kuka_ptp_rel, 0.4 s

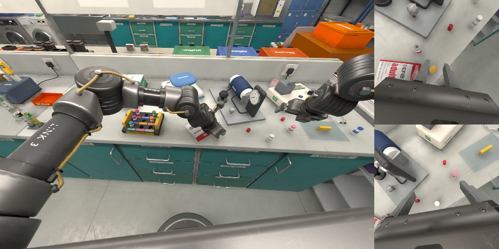R joints 118 71 -114 128 -84 -28 -5, 486 -501 177, 52 -30 -80, -50 -87 0, 110. L joints 92 -7 -106 89 -39 -16 -66, 502 -204 84, 25 -58 -78, -92 -39 0, 34. Torso joints 765. Base. Camera 127 -8 578, 65 -6 -76, -10 -100 0

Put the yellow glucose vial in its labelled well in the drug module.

R: PTP_REL {A1 0.05, A2 0.08, A3 0.00, A4 0.12, A5 -0.05, A6 -0.01, A7 0.05}
L: PTP_REL {A1 -3.19, A2 -0.26, A3 -2.01, A4 -2.22, A5 2.62, A6 -0.93, A7 -3.04}
